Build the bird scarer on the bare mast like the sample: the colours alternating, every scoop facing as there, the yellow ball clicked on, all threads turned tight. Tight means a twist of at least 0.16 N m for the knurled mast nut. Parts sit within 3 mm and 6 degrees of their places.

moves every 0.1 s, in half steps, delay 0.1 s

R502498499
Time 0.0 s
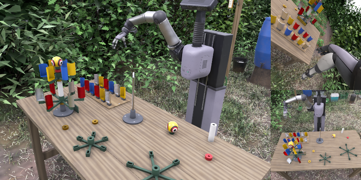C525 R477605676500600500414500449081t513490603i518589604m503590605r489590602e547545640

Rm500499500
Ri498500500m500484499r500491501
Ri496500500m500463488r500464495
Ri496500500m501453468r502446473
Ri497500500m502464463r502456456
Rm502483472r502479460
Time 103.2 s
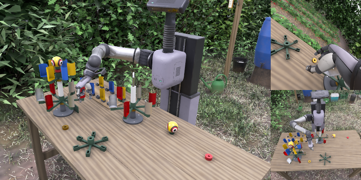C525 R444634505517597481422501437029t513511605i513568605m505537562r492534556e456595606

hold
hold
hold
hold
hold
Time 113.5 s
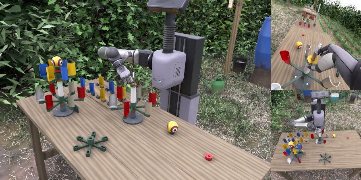C525 R505621527547588510522500402019t515518605i514561605m505538553r492536547e456601614

Rt500496500i500504500
Rt499493500i499507500m500499504r500499504
Ri499505500m500500505r500498505
Rt499497500i499503500m500500505r500498506
Rt499499500i499501500m500500505r500499505
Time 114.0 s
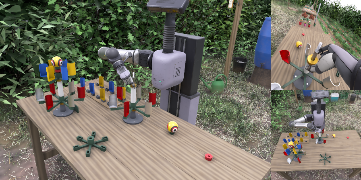C525 R505621528547588510522500402029t514511605i514568605m505537557r492534551e456602614

Rt499500500m500499504
R502500499t499500500m500499504r500500502
hold
Rr500500501
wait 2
R487490495
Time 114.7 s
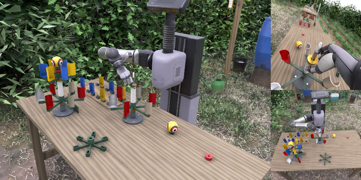C525 R505622528547588510522500402029t513510605i513568605m505536562r492534555e456602614

R469482491
R452482479
R443490465500502500500
R435514438500510500500
R427536413500522500500e492516451
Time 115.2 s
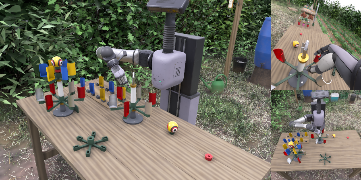C525 R496619524547588510521500402029t513510605i513568605m505536562r492534556e456601613

R423558395500536500500e493522439
R420568385501544497500
R421572383499548498500
R421572383499550498500
R423574382500550500500
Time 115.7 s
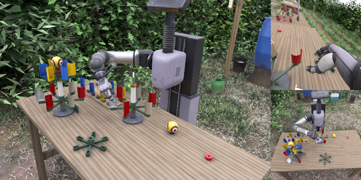C525 R479632500550587497494500400029t513510605i513568605m505536562r492534556e455605600

R421574383500550500500e511526417
R421574383497550499500
R424574388497550499500
R436572404497544499500
R450568424498538501500
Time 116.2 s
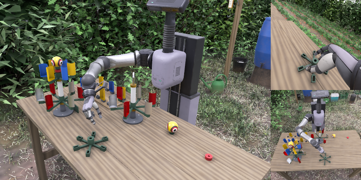C525 R462648475547586480459501409029t513510605i513568605m505536562r492534556e457609582

R470556452498526501500
R485542474
hold
hold
R502500499500502500500
